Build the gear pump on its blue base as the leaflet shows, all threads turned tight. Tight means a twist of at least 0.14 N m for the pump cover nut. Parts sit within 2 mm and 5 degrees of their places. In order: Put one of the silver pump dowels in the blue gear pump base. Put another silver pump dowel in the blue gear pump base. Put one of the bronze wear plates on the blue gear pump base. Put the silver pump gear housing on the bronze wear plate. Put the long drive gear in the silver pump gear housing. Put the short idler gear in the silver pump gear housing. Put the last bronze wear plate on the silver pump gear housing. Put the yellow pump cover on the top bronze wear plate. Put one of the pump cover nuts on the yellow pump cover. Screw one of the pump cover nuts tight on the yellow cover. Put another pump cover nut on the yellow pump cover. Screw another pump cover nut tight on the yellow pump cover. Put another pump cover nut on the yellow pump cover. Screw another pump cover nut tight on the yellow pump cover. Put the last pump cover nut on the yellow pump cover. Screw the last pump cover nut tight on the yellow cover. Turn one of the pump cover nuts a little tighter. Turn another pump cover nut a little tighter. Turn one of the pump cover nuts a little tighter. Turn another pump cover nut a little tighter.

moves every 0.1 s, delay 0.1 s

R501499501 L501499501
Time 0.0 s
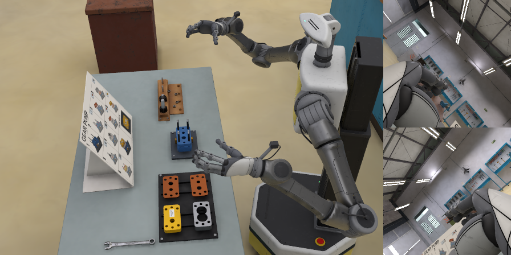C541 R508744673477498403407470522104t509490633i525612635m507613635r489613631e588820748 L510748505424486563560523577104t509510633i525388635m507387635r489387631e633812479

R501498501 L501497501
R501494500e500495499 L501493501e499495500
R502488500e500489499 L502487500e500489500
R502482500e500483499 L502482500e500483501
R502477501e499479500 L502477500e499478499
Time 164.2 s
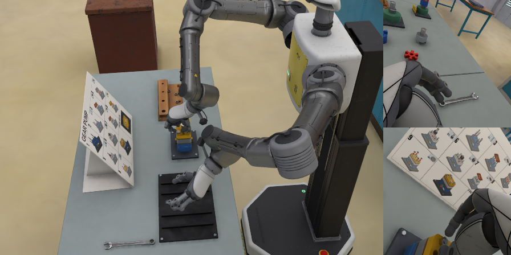C541 R481793576501598521400499508006t517535622i518567624m506546580r489544571e505690632 L479783490422559523513479597068t512491634i526407635m507407635r489456571e562699449

R502501502499477500500t500501501i500498500
R503502503499456500500t501504501i501495500
R503500503499465501500
R501499502500491501500t501506500i501494500
R500500500500523500500t501506499i500500499
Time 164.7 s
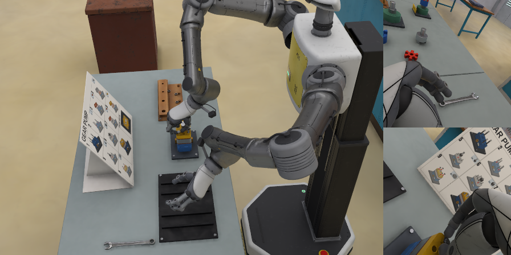C541 R481794576492598519405498468001t518538623i519564625m506546580r489544571e505687639 L479783490422559523513479597068t512491634i526407635m507407635r489456571e562699449

R499500500500546499500t500503500
R499500501500558500500t500504498i500495497
R499500502500561500500t501506497i501492497m500500497r500500497
R499500502500561500500t501507497
R499501503501561500500t501506498i501494499m500500496r500500497
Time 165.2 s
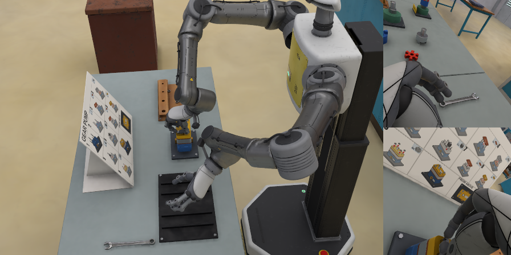C541 R481794576509598518414499551000t518540622i519563623m506547578r490544569e505698625 L479783490422559523513479597068t512491634i526407635m507407635r489456571e562699449

R500501503501561500500t501507498i501494498m500500497r500500497
R501501503500562500500t501508497m500500497r500500497
R501501504500561500500t501509497i501493497m500500497r500500497
R501501504500557500500t501506498i501494498
R502500504501538500500t500502499i500498499m500500501r500500501e501519500
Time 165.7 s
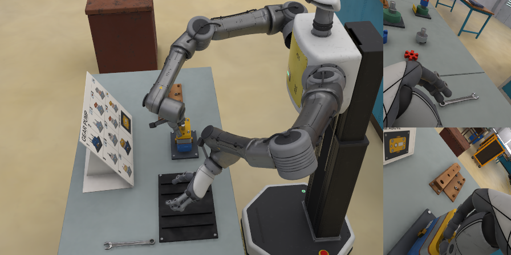C541 R481793576521598499513499599000t518540623i519562624m507547573r490544565e505715621 L479783490422559523513479597068t512491634i526407635m507407635r489456571e562699449

R502499503500513500500t500499500i500501500e501500495
R502498501500480500500
R502497500500454500500t500499500i500502500
R502497499500441500500t500499500i500502500
R502498499500439500500t499497500i499504500
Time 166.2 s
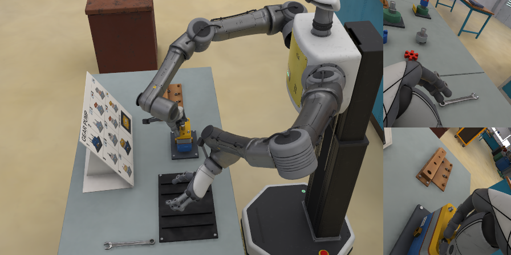C541 R481793576520598507474499597001t518538622i519564624m507547574r490544566e506706619 L479783490422559523513479597068t512491634i526407635m507407635r489456571e562699449

R501498500500438501500t499496500i499503500m500500503r500500503
R502498501499438501500m500500504r500500504
R503498501499439500500t500499500m500499503
R503500501499439500500t501503500i500498500m500501503r500500503
R503501501499439500500t501506500i500495500
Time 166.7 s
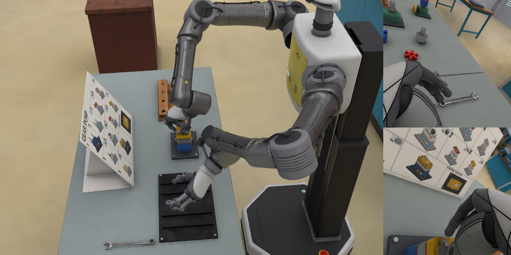C541 R481793576503598521402499520005t517535623i519567624m507546578r489544570e506690629 L479783490422559523513479597068t512491634i526407635m507407635r489456571e562699449

R503502501499443500500m500501502
R503501501499465500500t501506500i501495500
R501500502499492500500t500501500i500499500
R499500501499524500500t500504498i501495497m500500499r500500499
R499500500499547500500t500504498i501494497m500500497r500500497
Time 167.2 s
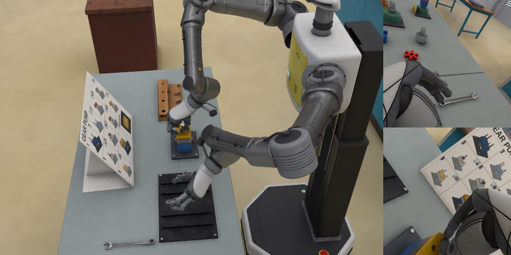C541 R481794576493598520404499472000t518540623i519564625m507547580r489544572e505686636 L479783490422559523513479597068t512491634i526407635m507407635r489456571e562699449

R499500500500559500500t501506498i501494498m500500496
R499501501500562500500r500500497
R499501502500563500500t501507498i501493497m500500497r500500497
R499501503500562500500t501508497m500500497r500500497
R500501503501562500500t501509497i501492496m500500497r500500497
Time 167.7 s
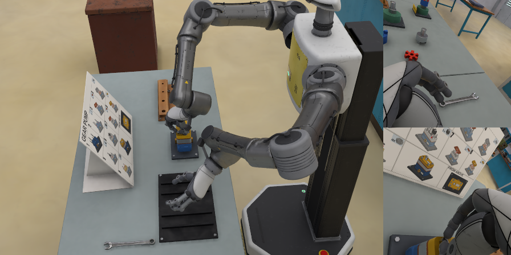C541 R481794576515598514434499575000t518539623i519563624m507547574r490544566e506700622 L479783490422559523513479597068t512491634i526407635m507407635r489456571e562699449

R500501503501562500500t501510497i501491496m500500497r500501497
R501501504500562500500
R501500504500558500500t501508497i502493496m500500498
R501498504500539500500t500503499i500497499m500500501r500499501
R501497503500518500500t500500499i500501500
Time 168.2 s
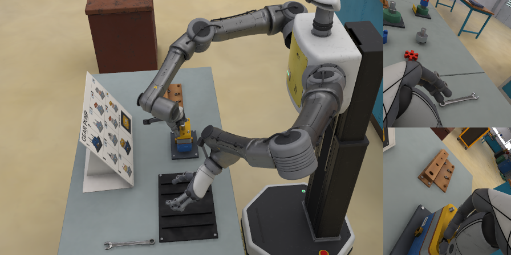C541 R481793576521598497520499598000t518539623i519562624m507547571r489545564e505715621 L479783490422559523513479597068t512491634i526407635m507407635r489456571e562699449

R501496502t500500499
Rt500499499i500503500
Rt499497500i499503500m500500502r500500502
Rt499495500i499505500m500501504r500500504
Ri499503500m500501504r500500505
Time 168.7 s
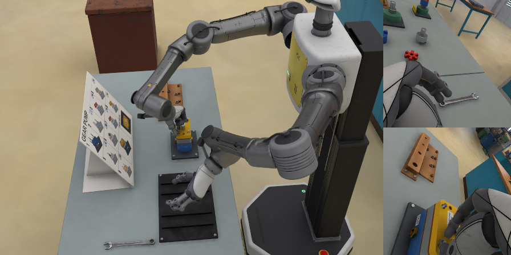C541 R481793576520598495528499596003t517537622i518565624m507547574r490544566e505715622 L479783490422559523513479597068t512491634i526407635m507407635r489456571e562699449

Ri500502500m500501503r500500504
Ri500501500m500500502
Rm500500502
Rm500500502r500500501
hold
Rm500500502
Rm500499501
Rt500499500i500501500
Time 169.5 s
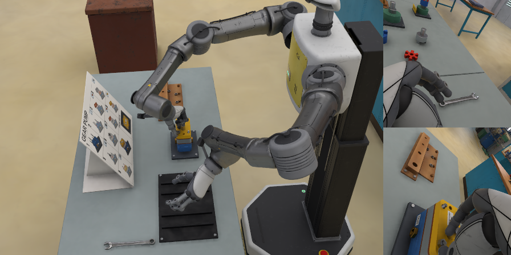C541 R481793576521598495528499596008t517533622i518569624m507547580r489544571e505716622 L479783490422559523513479597068t512491634i526407635m507407635r489456571e562699449

R502497501
R502493502
R502485503i499500500e501489497 Le498501501
R501480508500499501500e499481502
R501483524500497503500e495474518
R500490542500495504500e493468530
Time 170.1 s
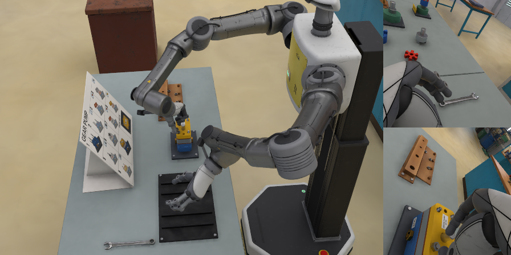C541 R481786580518598496526499597009t517533622i518569624m507547580r489544571e504707626 L479783490422559523513479597068t512491634i526407635m507407635r489456571e562699449

R499496556501494505500e493471541
R499498561501494505500e495474547
R500504562501493505500
R499508562502493505500
R499514560502493505500
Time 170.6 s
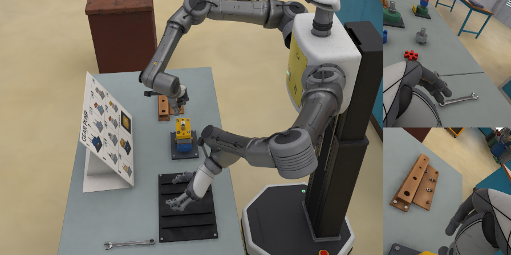C541 R481787606510599499516500599009t517533622i518569624m507547580r489544571e502694650 L479783490422559523513479597068t512491634i526407635m507407635r489456571e562699449

R500519558502494505500
R500522557502494505500e501505539
R500522557502493505500e502508537
R500522557502493505500e504506536
R500522554502494505500e505505531
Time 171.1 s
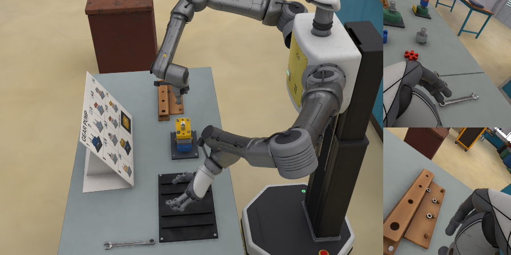C541 R481797636501600502504498600009t517533622i518569624m507547580r489544571e505694671 L479783490422559523513479597068t512491634i526407635m507407635r489456571e562699449

R500522546502495505500
R500521535502496504500
R500519520
R501517508
R501510502
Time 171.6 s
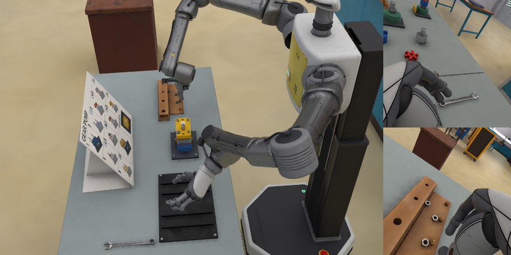C541 R481808654495600505497495600009t517533622i518569624m507547580r489544571e506699679 L479783490422559523513479597068t512491634i526407635m507407635r489456571e562699449

hold
hold
hold
R501500501
hold
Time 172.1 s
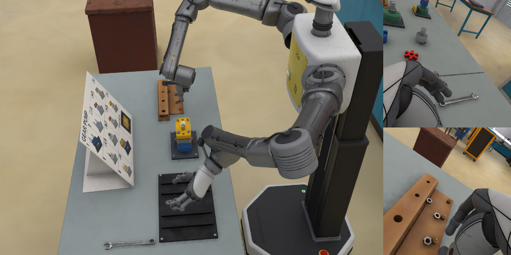C541 R481810654495600505498495600009t517533622i518569624m507547580r489544571e506700678 L479783490422559523513479597068t512491634i526407635m507407635r489456571e562699449

hold
R501500500
hold
hold
R499501501
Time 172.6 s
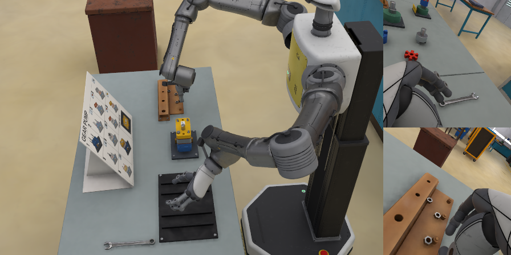C541 R481811654495600505498495600009t517533622i518569624m507547580r489544571e505700678 L479783490422559523513479597068t512491634i526407635m507407635r489456571e562699449

R494506503
R489512505
R488515505
R491515504
R496513503
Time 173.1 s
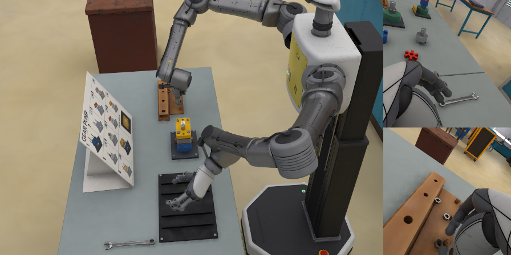C541 R476817655495600505498495600009t517533622i518569624m507547580r489544571e504705677 L479783490422559523513479597068t512491634i526407635m507407635r489456571e562699449

R499511502
R501507501
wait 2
Rt500501500i500498500
Rt501504500i501495500
hold
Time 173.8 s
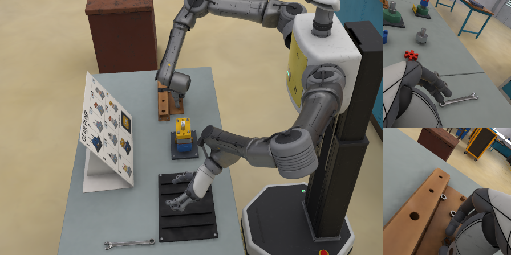C541 R476820656495600505497495600008t517533622i518568624m507547580r489544571e504707677 L479783490422559523513479597068t512491634i526407635m507407635r489456571e562699449

Rt501504500i501495500
Rt500504500i500495500
Rt500504500i500495500
Rt500501500i500498499
Rt500503499i501496498m500500497r500500497
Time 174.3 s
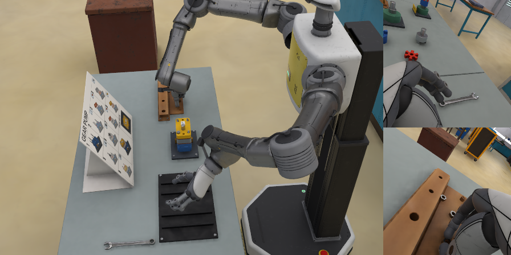C541 R476820656495600505498495600001t518538622i519563624m507547580r489544571e504707677 L479783490422559523513479597068t512491634i526407635m507407635r489456571e562699449

Rt500503498
Rt500505498i501495498m500500496r500500497
Rt500505499m500500497r500500497
Rt500505499m500500497r500500497
Rt500504499m500500497r500500497
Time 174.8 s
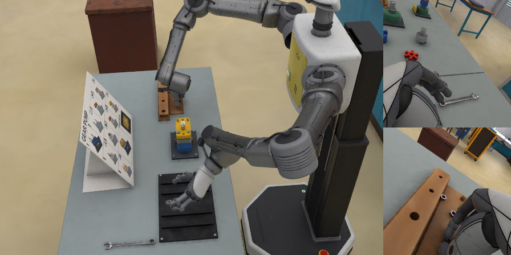C541 R476820656495600505497495600000t518538622i519563623m507547574r490544566e504707677 L479783490422559523513479597068t512491634i526407635m507407635r489456571e562699449

hold
Rt500504499m500501498r500501498
R501499501
hold
R501498501
hold
R501498501
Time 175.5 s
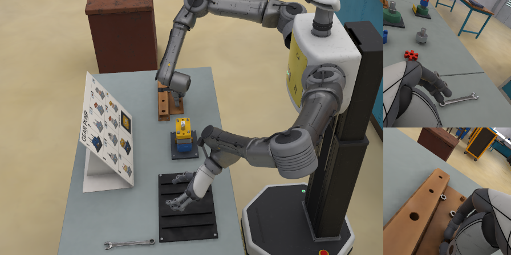C541 R476819656495600505497495600000t518538622i519562623m507548572r489545563e504707677 L479783490422559523513479597068t512491634i526407635m507407635r489456571e562699449

hold
R501498501
R501498501
R501496501
R501495500
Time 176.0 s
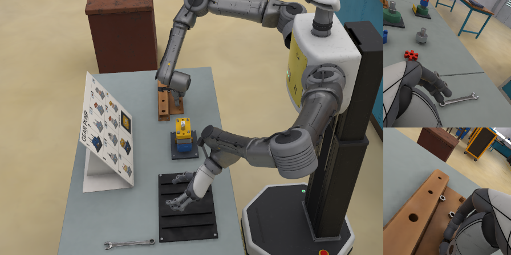C541 R476819656495600505497495600000t518539622i519562623m507548572r489545563e504706677 L479783490422559523513479597068t512491634i526407635m507407635r489456571e562699449

R501492500
R501491501
R501493501
hold
hold
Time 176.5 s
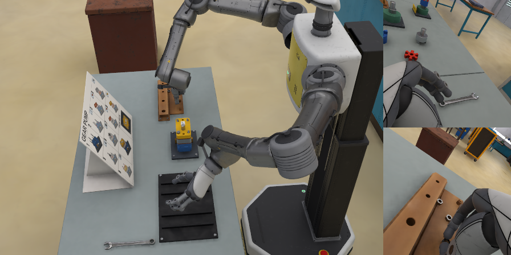C541 R476815656495600505497495600000t518539622i519562623m507548572r489545563e505704678 L479783490422559523513479597068t512491634i526407635m507407635r489456571e562699449

hold
R501488501
R502477497t500505498i500497499m500500499r500501499
R505470483500502501500
R509471468500504501500
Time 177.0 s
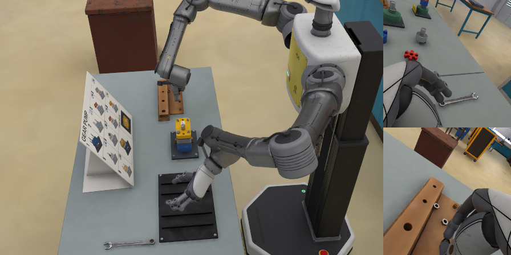C541 R477806651494600505499495600000t518539622i519562624m507548571r489546563e505699678 L479783490422559523513479597068t512491634i526407635m507407635r489456571e562699449

R511473457501506502500e495489468
R511475453501507502500e495491464
R512477451501507502500e496494463
R512477452500507502500e497496463
R513477452500507502500
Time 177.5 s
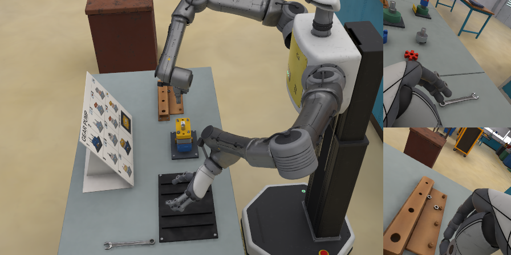C541 R481795628491599507510493599000t518539622i519562624m507548571r489546563e503694661 L479783490422559523513479597068t512491634i526407635m507407635r489456571e562699449

R512477453500507502500
R512481452500507502500
R512484453500506502500
R512490454500506502500
R512494456499506502500
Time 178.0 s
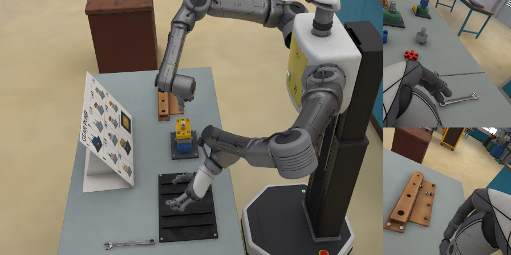C541 R486786603488599510522493597000t518539622i519562624m507548571r489546563e503694641 L479783490422559523513479597068t512491634i526407635m507407635r489456571e562699449

R511498457499506502500t500504499i501496498
R511499457499506502500
R512500457500506502500
R511502460500505502500
R508508473499504502500
